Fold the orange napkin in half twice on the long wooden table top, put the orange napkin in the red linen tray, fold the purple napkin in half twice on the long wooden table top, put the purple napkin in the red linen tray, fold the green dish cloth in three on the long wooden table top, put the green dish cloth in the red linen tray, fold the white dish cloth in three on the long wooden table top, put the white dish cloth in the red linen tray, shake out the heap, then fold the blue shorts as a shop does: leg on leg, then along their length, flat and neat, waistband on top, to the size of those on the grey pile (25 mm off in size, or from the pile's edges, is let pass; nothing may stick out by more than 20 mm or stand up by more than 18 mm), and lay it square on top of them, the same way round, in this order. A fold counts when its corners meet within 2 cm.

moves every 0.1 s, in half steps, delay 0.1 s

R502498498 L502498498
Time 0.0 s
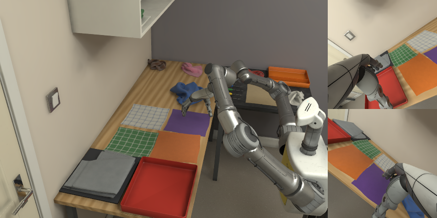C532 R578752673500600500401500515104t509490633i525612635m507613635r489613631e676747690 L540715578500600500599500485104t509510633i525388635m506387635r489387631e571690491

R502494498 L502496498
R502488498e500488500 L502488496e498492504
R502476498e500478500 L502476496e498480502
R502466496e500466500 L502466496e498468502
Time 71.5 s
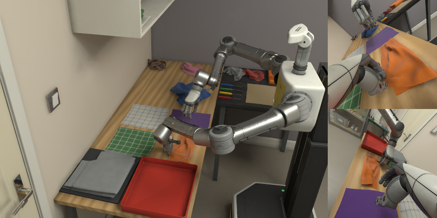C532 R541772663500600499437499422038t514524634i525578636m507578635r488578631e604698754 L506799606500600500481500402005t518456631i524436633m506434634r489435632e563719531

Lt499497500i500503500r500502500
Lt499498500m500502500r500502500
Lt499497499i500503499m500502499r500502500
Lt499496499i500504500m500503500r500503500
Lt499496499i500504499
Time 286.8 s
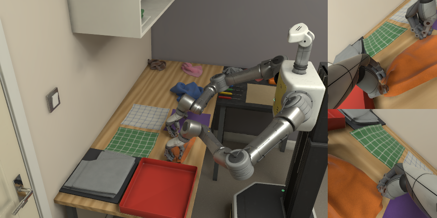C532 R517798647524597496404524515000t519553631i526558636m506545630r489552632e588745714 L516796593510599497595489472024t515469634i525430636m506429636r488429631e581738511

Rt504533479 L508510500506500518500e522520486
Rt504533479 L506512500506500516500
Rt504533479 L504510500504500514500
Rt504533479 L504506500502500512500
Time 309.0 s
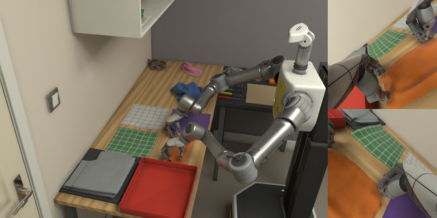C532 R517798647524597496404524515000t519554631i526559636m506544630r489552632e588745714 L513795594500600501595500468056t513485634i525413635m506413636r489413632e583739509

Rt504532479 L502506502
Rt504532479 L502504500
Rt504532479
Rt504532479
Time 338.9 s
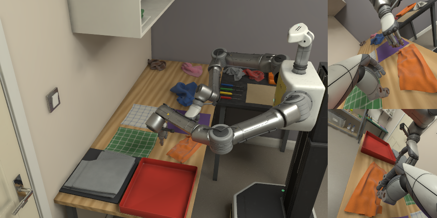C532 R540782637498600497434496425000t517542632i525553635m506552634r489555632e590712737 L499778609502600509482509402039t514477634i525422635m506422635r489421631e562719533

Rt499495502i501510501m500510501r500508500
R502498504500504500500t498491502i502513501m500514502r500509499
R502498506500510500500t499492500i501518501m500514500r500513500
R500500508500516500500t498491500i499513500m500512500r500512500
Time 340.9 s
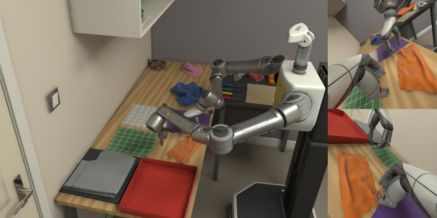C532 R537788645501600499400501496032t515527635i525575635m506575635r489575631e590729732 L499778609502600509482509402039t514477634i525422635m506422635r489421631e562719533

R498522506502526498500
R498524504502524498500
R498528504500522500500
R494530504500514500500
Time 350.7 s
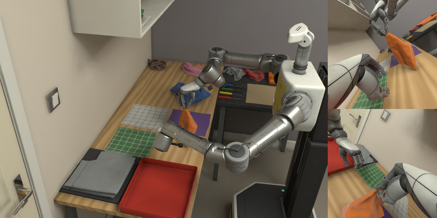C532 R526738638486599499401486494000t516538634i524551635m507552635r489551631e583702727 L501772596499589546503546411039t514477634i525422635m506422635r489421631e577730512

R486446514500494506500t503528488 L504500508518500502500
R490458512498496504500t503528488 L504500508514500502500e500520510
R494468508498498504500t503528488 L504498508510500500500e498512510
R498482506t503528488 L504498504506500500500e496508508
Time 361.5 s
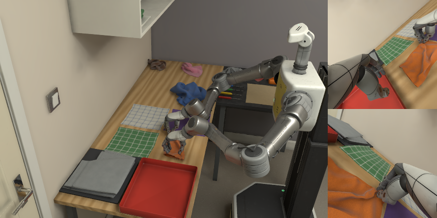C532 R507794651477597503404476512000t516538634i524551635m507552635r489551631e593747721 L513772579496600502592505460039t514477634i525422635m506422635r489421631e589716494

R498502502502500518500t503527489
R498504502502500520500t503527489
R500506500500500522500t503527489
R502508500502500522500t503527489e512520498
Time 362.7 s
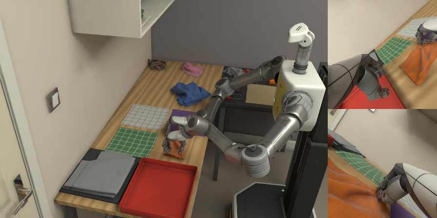C532 R505797651447585506416447511000t516538634i524551635m507552635r489551631e599756720 L513772579496600502592505460039t514477634i525422635m506422635r489421631e589716494

Rt503527489
R502500502500500498500t502522491i498489495m499495497r500504501 L500500502500502500500
R502498502500500494500t500505497i501507501m500511500r500513501 L498504504500508500500
R500496502498500490500t497486500i502527502m500528502r500526502 L494506506500512500500
R500492502498500486500t497479501i500527501m500530501r500526501 L490508508500518500500
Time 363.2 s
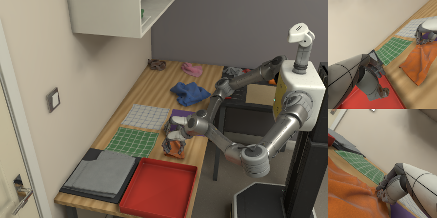C532 R506797651450586506414449511000t517540632i525555636m507558635r489559632e598756721 L513773579496600502590504457039t514477634i525422635m506422635r489421631e589716494

R502490502498500482500t496479501i499520499m499520499r500515499 L490512516500522500500
R506490500498500480500t497485501i499511499r500509498 L490514524500524500500
R506490500498500478500t498488500i499505499m500501499 L490514530498526500500
R504488502498500478500t498491501i500503500e480472500 L490512532498526500500
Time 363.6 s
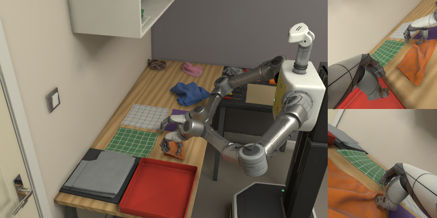C532 R506796651461592505409461511046t514520634i525582636m506583635r489581632e596752721 L510776583497600503582504443039t514477634i525422635m506422635r489421631e586716497

R504486502496502480500t499495500e480472498 L492512538500526500500
R504486502496502480500t500502500 L494510540500526500500
R504486500498502478500t501505500 L496510544500526500500
R504486500498502478500 L496510550500526500500
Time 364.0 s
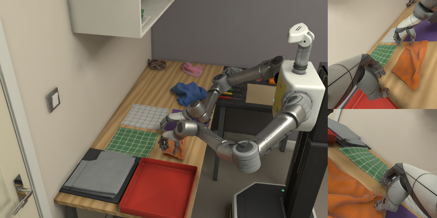C532 R507794651476597502404476513052t513515634i525583635m507583635r489584631e593747721 L508779591498600502569503428039t514477634i525422635m506422635r489421631e580717503

R504484500498502480500 L498508558500524500500e464500542
R504486502498502482500 L500508562500520500500
R504488500498502486500 L502506558500516500500
R504490500498502488500 L504504546500512500500
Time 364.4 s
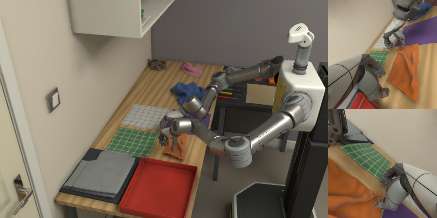C532 R508791651490600501402490515049t513518634i525583635m507583635r489584631e590743720 L507781603499600503556503417039t514477634i525422635m506422635r489421631e573717512

R504492500 L504500528500508502500
R504494502500500498500 L502498512
hold
hold
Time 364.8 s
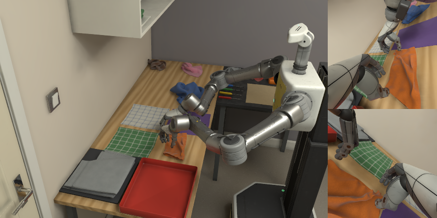C532 R509791650495600500401495516049t513518634i525583635m507583635r489584631e589742719 L507782608498600503552503414039t514477634i525422635m506422635r489421631e572718514

hold
hold
R502498500
R500498500
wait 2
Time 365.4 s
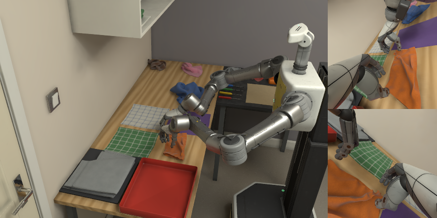C532 R508791650495600500401495516049t513518634i525583635m507583635r489584631e589742719 L507782608498600503552503415039t514477634i525422635m506422635r489421631e572718514

hold
R502496504500496502500t501503500i500496500m500497500r500496500
R502494506500490504500t501505500i500495500m500495500r500495500
R502492508498482504500i500495500r500495500
R500490510498476506500t501504500i500495500m500495500r500495500
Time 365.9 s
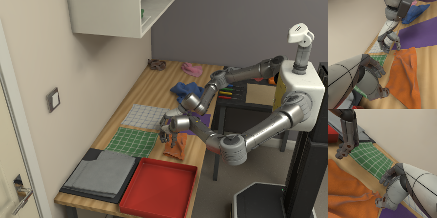C532 R508790651493600500401493508040t514522634i525578635m507579635r489579631e590742722 L507782608498600503552503415039t514477634i525422635m506422635r489421631e572718514

R498490514498474508500t501503500e512484536
R500490514498472508500t501503500
R498488514496470508500t500506499i500496499m500499500
R498490512496468508500t500500501i500499500
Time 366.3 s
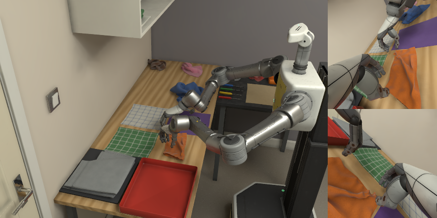C532 R507788653487599497402487488032t515526634i525574635m507575635r489576631e593739730 L507782608498600503552503415039t514477634i525422635m506422635r489421631e572718514

R496490512496468508500t500502500i500499500
R496492512496470508500t500499500i500502500
R496492514498470508500i500501500
R496494512498470508500t500499500
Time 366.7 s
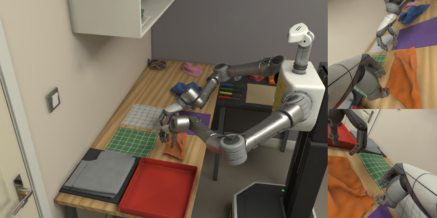C532 R506786656483598492408481466032t515527634i525574635m507575635r489576631e596736736 L507782608498600503552503415039t514477634i525422635m506422635r489421631e572718514

R494494510496470508500
R494496510496470508500
R494496510496470510500
R494496510494470510500
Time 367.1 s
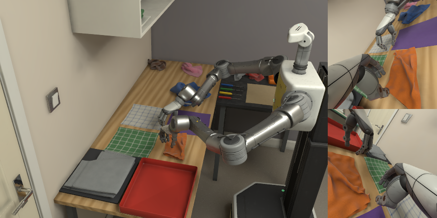C532 R504786657479597486419475447033t515526634i525575635m507575635r489576631e597731740 L507782608498600503552503415039t514477634i525422635m506422635r489421631e572718514

R494498510490472508500
R494498510486472508500
R494500510484474508500
R494500508484474508500
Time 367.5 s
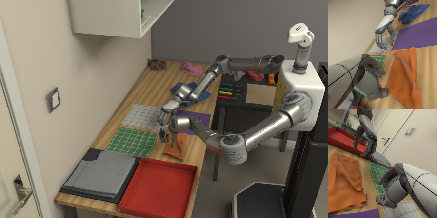C532 R502786658477594473433465434032t515526634i525575635m507575635r489576631e596722742 L507782608498600503552503415039t514477634i525422635m506422635r489421631e572718514

R490500508484474510500e452392460
R486496514484476510500e448404442
R490498514486474508500e454440436
R492498510486474508500e462486442
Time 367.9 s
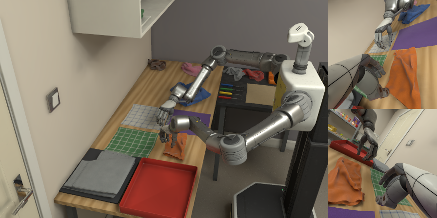C532 R499786660477588458450452428032t515526634i525575635m507575635r489576631e587705734 L507782608498600503552503415039t514477634i525422635m506422635r489421631e572718514

R492502506486472508500e472524448
R490502506486472508500e476544448
R490504506484474508500e480560446
R490504504484474510500e484582442
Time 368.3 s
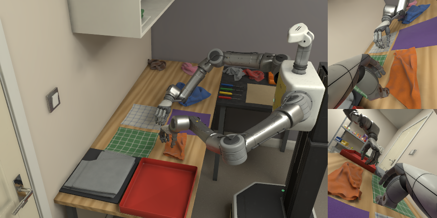C532 R497786662481582445468442425032t515526634i525575635m507575635r489576631e582711724 L507782608498600503552503415039t514477634i525422635m506422635r489421631e572718514

R490504504486476508500e492600438
R492508506488480506500e498620424
R496510506492488504500e504618418
R502502500494492502500e510598422
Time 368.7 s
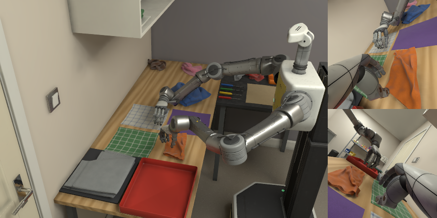C532 R494787663486576437482435426032t515526634i525575635m507575635r489576631e581731711 L507782608498600503552503415039t514477634i525422635m506422635r489421631e572718514

R508496494496496502500e508562448
R510496492
hold
hold
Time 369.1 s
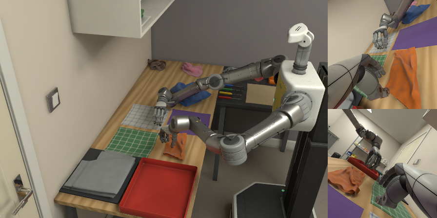C532 R494787662487575435484434427032t515526634i525575635m507575635r489576631e582738705 L507782608498600503552503415039t514477634i525422635m506422635r489421631e572718514

hold
hold
R514510508504506494500t499496500i500504500m500504500r500504500e504480540 L504498498500498500500t499504500i500496500m500496500r500496500
R516496500506508496500t499493500i500508500m500508500r500508500e510454580 L504498498500496500500t499507500i500493500m500492500r500493500
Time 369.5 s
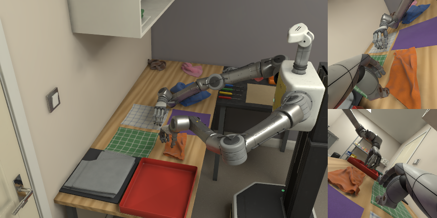C532 R494789663487576436481435426034t514526634i525575635m507576635r489576632e582736708 L507782607498600503552503415040t514477634i525421635m506421635r489420631e572718514

R516468492510510500500t498490500i500511500m500510500r500510500e513436596 L504498496500492500500t498510500i500490500m500490500r500490500
R516462490514514500500t498489500i500511500m500511500r500511500 L504498494500490500500t498511500i500489500m500489500r500489500
R518470490516518496500t498489500i500511500m500511500r500511500 L504498492500488500500t498511500i500489500m500489500r500489500
R518476490518520494500t498489500i500511500m500511500r500511500 L504498492500488500500t498511500i500489500m500489500r500489500
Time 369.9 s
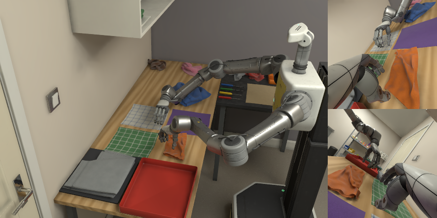C532 R496784661483582445473442423060t512513634i525589635m507589635r489590632e586722727 L508782606499600503558503419067t512490634i525408635m506408635r488407631e573719512

R518480492518520494500t498489500i500511500m500511500r500511500 L504500492500488500500t498511500i500489500m500489500r500489500
R518482492518520494500t499492500m500508500 L504500492500488500500t498509500i500491500m500491500r500491500
R518484492518520494500i500504500 L504500492500488500500
R518486492518520494500 L504500492500488500500
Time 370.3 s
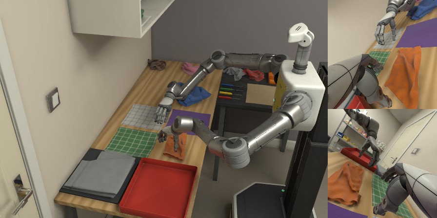C532 R499781660480589460458455421082t511502634i525600635m507600635r489601632e589712736 L508782604499600503565503424091t510502634i525396635m506396635r488395632e575721511

R518490492514522492500 L504500494500488500500
R518492494510524490500 L504500494498488500500
R518492494508524492500 L506502494498488500500
R516492494508526492500 L504500496500488500500
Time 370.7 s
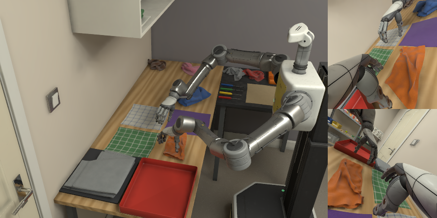C532 R503780659479593471442464426083t511501634i525601635m507601635r489601632e591706740 L509783603499600502572502430091t510503634i525395635m506395635r488395632e576723510

R518496492508526492500 L504500496500488500500
R516496492510524492500 L504500496500488500500
R516496494510524492500 L506502496500488500500
R516496494510526490500 L506502496498488500500
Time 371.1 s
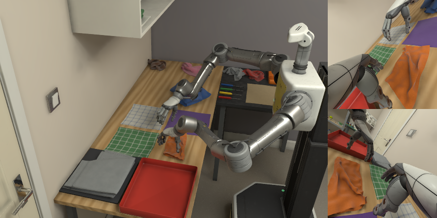C532 R506780658481596481427473437083t511501634i525601635m507601635r489601632e591704740 L509783602499600502578502437091t510503634i525395635m506395635r488395632e577725510

R516496494508526490500 L504500498498488500500
R516496494508524492500 L504500498500488500500
R516496494510524492500 L504502498500488500500
R514496494510526492500 L506502498500488500500
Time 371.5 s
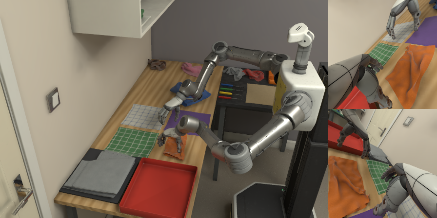C532 R509779657485598490415482451083t511501634i525601635m507601635r489601632e590701738 L510784601499600501583502444091t510503634i525395635m506395635r488395631e577727510

R514496492508526492500 L506500500500488500500
R516500492506526492500 L506502500498488500500
R514500494504526494500 L504502500498488500500
R514504496502526494500 L504502500500488500500
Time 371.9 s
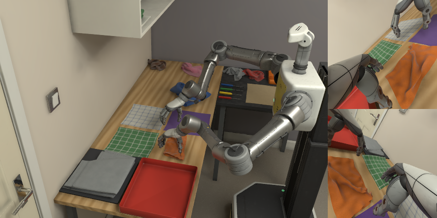C532 R511779656489599496406489468083t511501634i525601635m507601635r489601632e588699735 L510785601499600501588501452091t510503634i525395635m506395635r488395631e577729511

R516506496500528494500 L506500500500488500500e496504506
R516508496502528494500 L506502500500488500500
R514510496502528494500 L504502502500486500500
R514512494502526496500 L506504502500488500500
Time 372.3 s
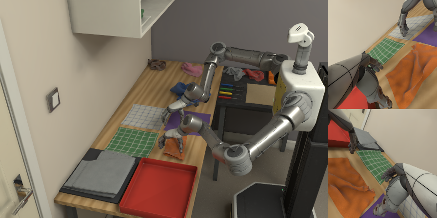C532 R514781655493600498401493488083t511501634i525601635m507601635r489601632e586701732 L511785601499600501592501461091t510503634i525395635m506395635r488395631e577731511

R514514494502528496500 L506504502498488500500
R514514496502528494500 L506502502498488500500
R514514496502524494500 L504502504500488500500
R512512498502522496500 L504502504500490500500
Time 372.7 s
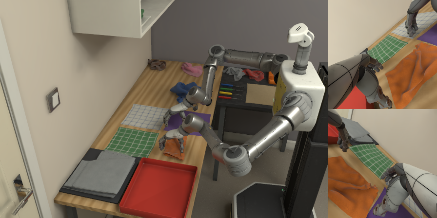C532 R517785654497600500400497508083t511501634i525601635m507601635r489601632e583704727 L512786601499600501595501469091t510503634i525395635m506395635r488395631e577733513

R510510498502518496500 L504502502500492500500
R508506498500512498500 L504500502
R504502498500506500500
hold
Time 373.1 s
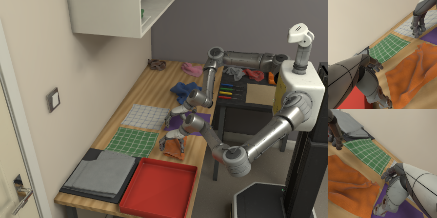C532 R518787653499600501402499517083t511501634i525601635m507601635r489601632e582706725 L512787601499600501596501473091t510503634i525395635m506395635r488395631e577734514

hold
hold
Re506534506
R504498500e514574512
Re522598514
